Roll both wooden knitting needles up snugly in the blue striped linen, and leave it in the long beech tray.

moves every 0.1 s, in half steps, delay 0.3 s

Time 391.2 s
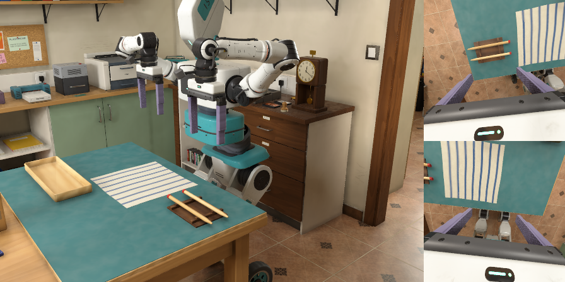C519 R437603642500600500440500580128e404548708 L492602550500600500440500580128e556544589

hold
B500500502
B500500507
B500500515
B500500522
L502500499 B500500529
B500500536
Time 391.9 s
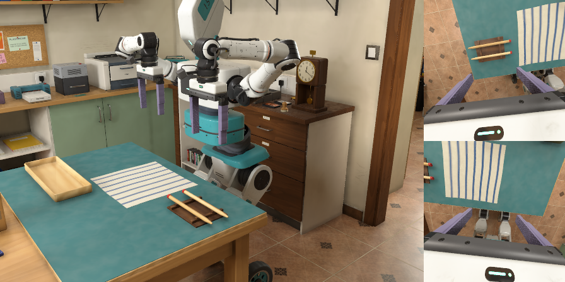C519 R438603641500600500439500579128e404548707 L494602550500600500439500579128e557544589

R502500499 B500500543
L503500501 B500500549
B500500555
B500500560
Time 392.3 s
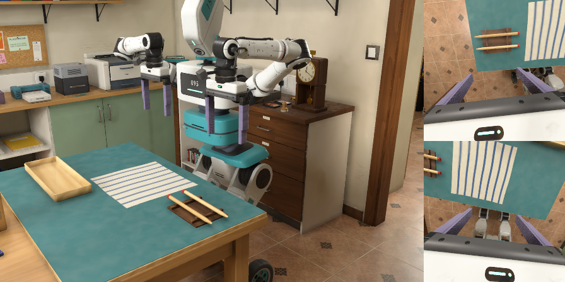C519 R446603634500600500431500572128e404548695 L513602549500600500430500572128e571544596

B500500565
B500500569
L502500499 B500500573
R502500499 B500500576
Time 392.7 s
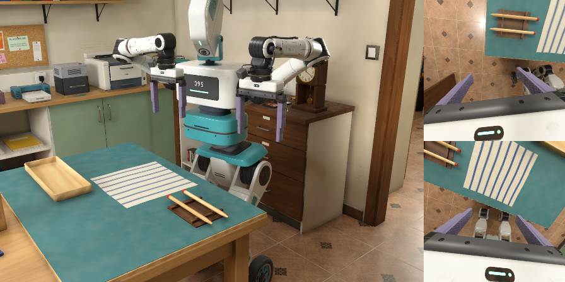C519 R458603625500600500420500560128e407548682 L537602552500600500420500560128e585544606

B500500579
B500500581
B500500582
B500500583
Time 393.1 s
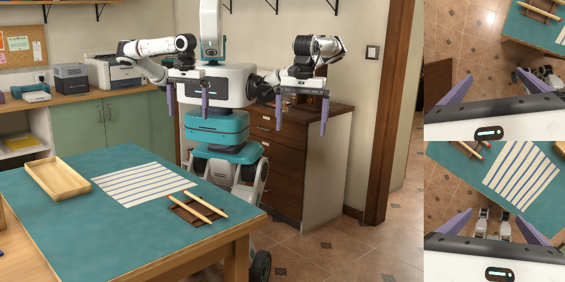C519 R477603616500600500409500541128e414548660 L571602563500600500409500541128e605544625

B500500583
B500500582
B500500581
B500500579
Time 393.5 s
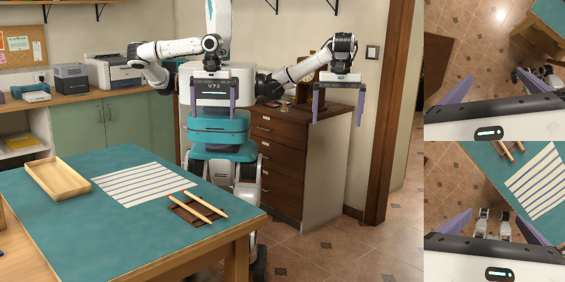C519 R500603612500600500401500516128e428548639 L604602584500600500401500516128e621544653

B500500576
B500500573
B500500569
B500500565
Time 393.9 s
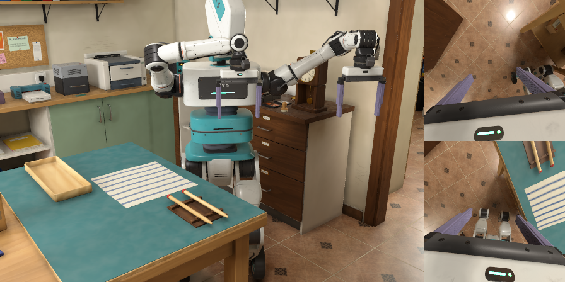C519 R526603614500600500401500489128e452548618 L634602615500600499401500489128e632544690

B500500560
B500500554
B500500548
R497500499 L499500498 B500500542
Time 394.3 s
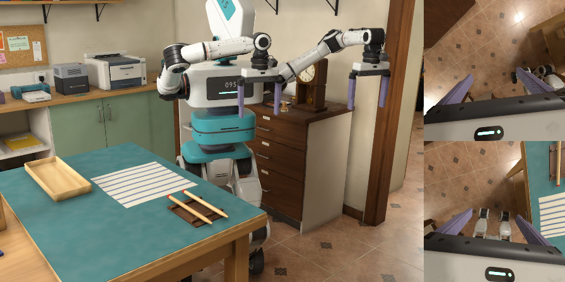C519 R542603619500600500404500471128e466548611 L648602640500600499404500471128e633544710

B500500536
B500500529
L499500498 B500500522
B500500515
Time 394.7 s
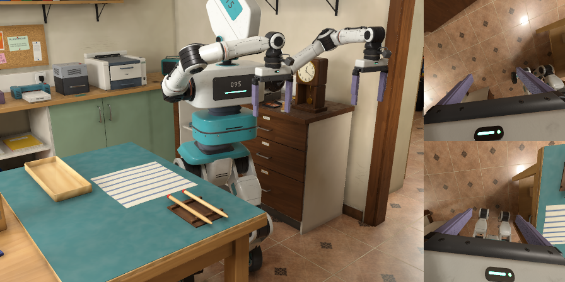C519 R554603625500600500409500458128e481548606 L655602660500600499409500458128e630544729

R499500498 L499500498 B500500508
L499500498 B505500502
B517500499
B532500499
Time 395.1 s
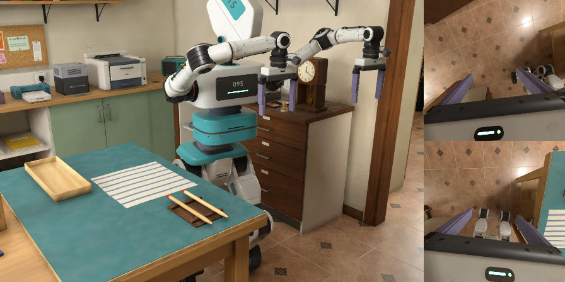C519 R558603628500600500412500452128e488548604 L658602669500600500412500452128e628544737

B545500500
B553500500
B554500500
B548500500
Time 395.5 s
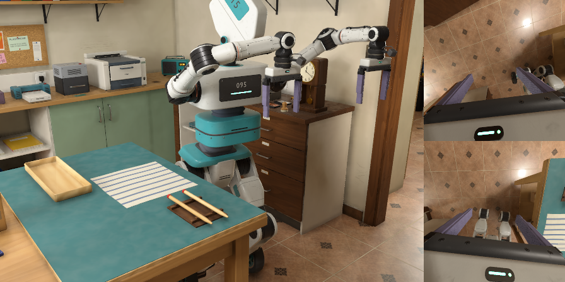C519 R563603619500600500412500453128e491548598 L662601661500600499412500452128e631544731

B537500500
B523500500
B508500499
B500500495
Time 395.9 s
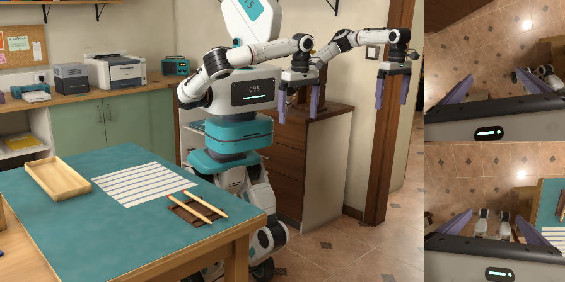C519 R574603599500600500412500453128e502549578 L673602641500600500412500452128e642544711

B499500488
B500500480
B502500472
L499500498 B503500465
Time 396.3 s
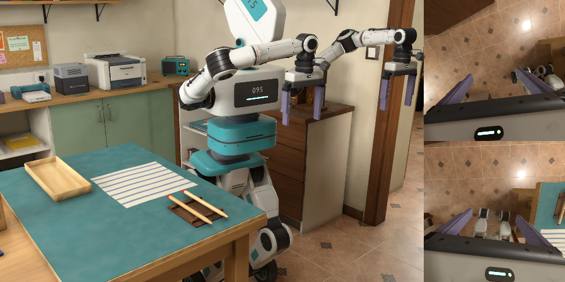C519 R574603596500600500411500453128e504549573 L674601636500600500412500453128e645544705

R497500499 B504500459
L499500498 B504500452
B504500446
B504500440
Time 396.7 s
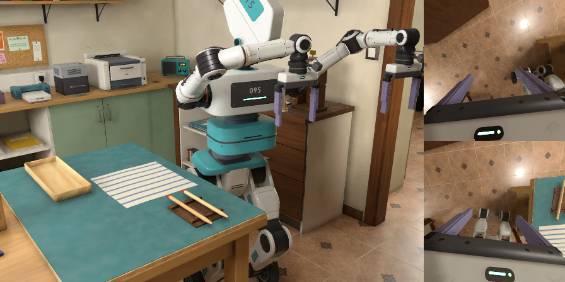C519 R566603589500600500407500463128e493549575 L670602619500600500407500463128e648544690

L499500498 B504499435
B505499430
B505500427
B505500424
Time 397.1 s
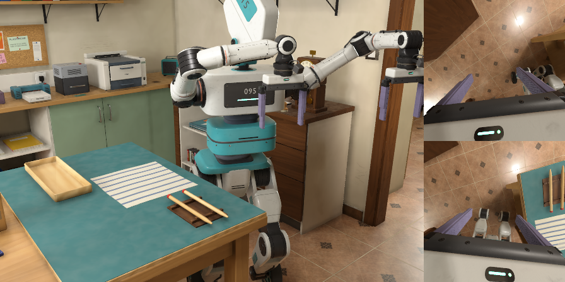C519 R553603582500600500402500478128e481549578 L660602595500600500402500478128e650544673

B505500421
B505499419
B506499418
B506500418
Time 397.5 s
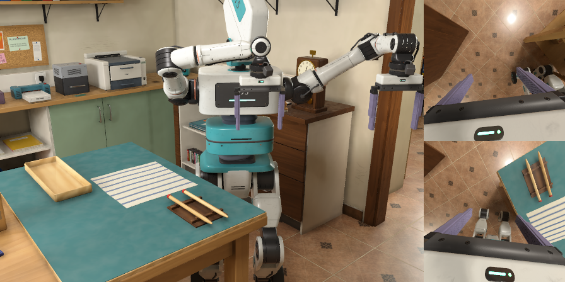C519 R530603575500600500400500504128e457549591 L636602560500600500400500504128e645544634

B505500418
R500500500 L500500500 B505500419
B505499420
B505499423
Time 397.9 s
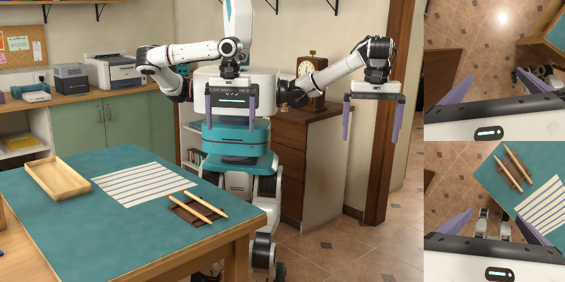C519 R506603575500600500404500529128e439549608 L605602533500600500404500529128e633544602

B505500426
B505500430
B505500434
B504500440
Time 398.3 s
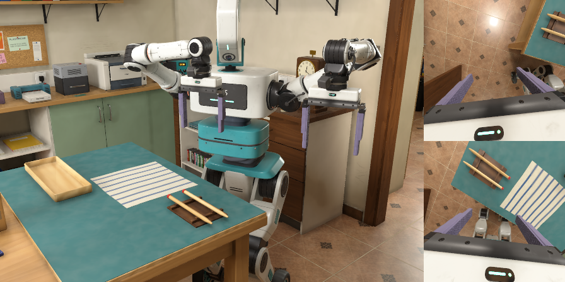C519 R486603579500600500412500548128e429549623 L574602517500600500412500548128e618544582

B504500445
L503500501 B503500451
B503500457
B502500464
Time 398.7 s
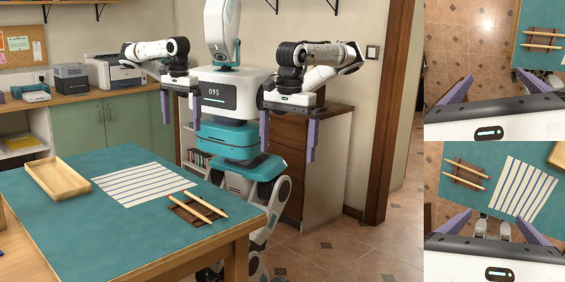C519 R469603586500600500424500565128e422549641 L543602508500600500424500564128e599544563

R502500499 L502500499 B502500471
B502500479
B501500487
L503500501 B500500494
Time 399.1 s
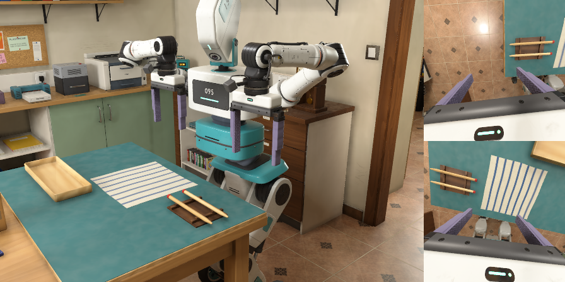C519 R458603593500600500433500574128e419549656 L522602506500600500433500574128e581544551

R502498499
hold
hold
hold
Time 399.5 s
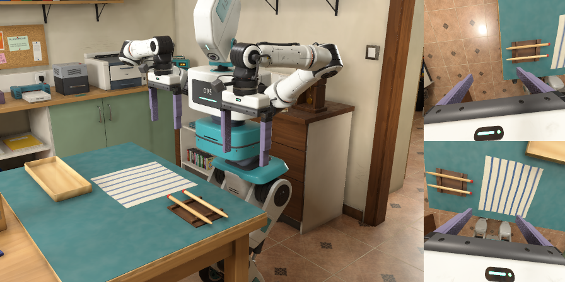C519 R456603594500600500435500576128e419549658 L518602506500600500435500576128e579544549

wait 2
L502500499
L508502499
L514504496
L520504495501498502500e518504505
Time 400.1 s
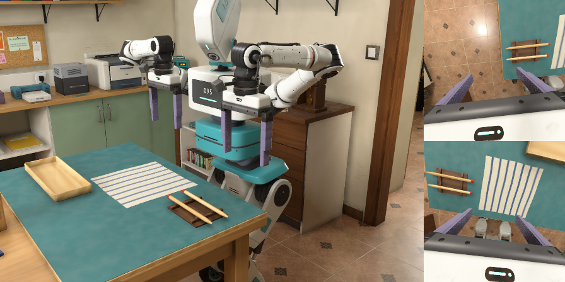C519 R456603594500600500435500576128e419549658 L518602506500600500435500576128e579544549

L526506495502498504500e523506507
L530508493e526510508
L532512494502498504500e528514509
L535516495502498505500e533516509
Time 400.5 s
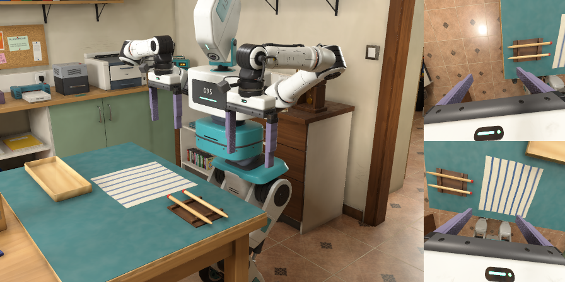C519 R456603594500600500435500576128e419548658 L522602505499600500434499575128e581545550

L538522496502500505500e535522509
L539526498502502505500e536526508
L536532501505502506500e536530508
L531536506506504508500e534532507
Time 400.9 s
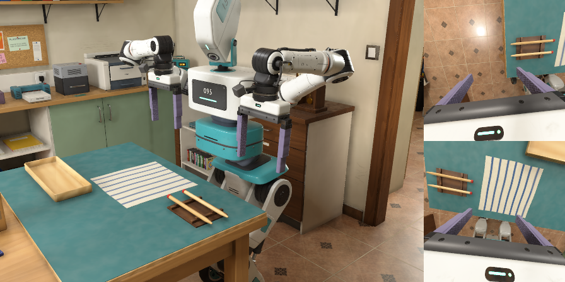C519 R456603594500600500435500576128e419549658 L530606504494600502434495575128e590550552

L526542508506506508500e533538505
L518546510506508508500e529544502
L511550515507512510500
L500554520509514511500
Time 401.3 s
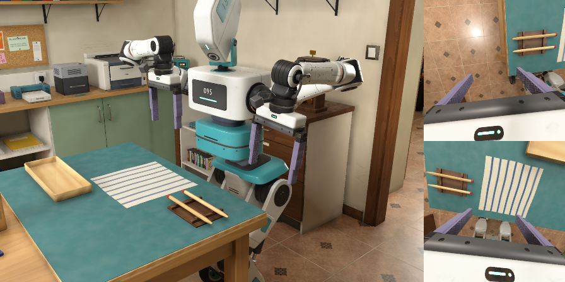C519 R456603594500600500435500576128e419549658 L536613505489599505436489576128e596555553

L488556523509516511500e515552493
L477556526508520512500e511560491
L466554531506524513500e502560486
L457550535506528513500e494554483
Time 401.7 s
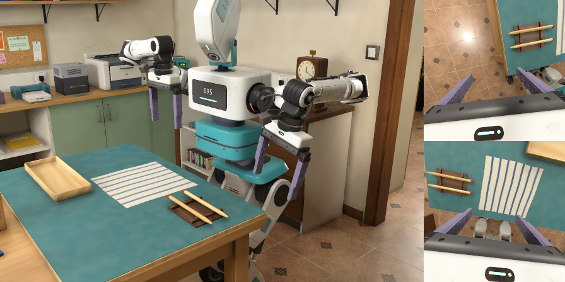C519 R456603594500600500435500576128e419549658 L537626509480597514446478581128e603568553

L447546537503530512500e486550478
L439542541503532512500e482546475
L436534542500536511500e473542475
L432528544499538512500e468536473
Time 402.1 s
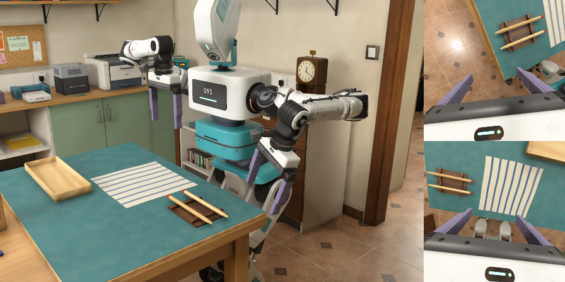C519 R456603594500600500435500576128e419549658 L528637516475594522467470589128e602580550

Re500500500 L430522545498538510500e464528473
L433516546495540509500e461518472
L431510546491544509500e454510470
L438508543490542507500e454502470
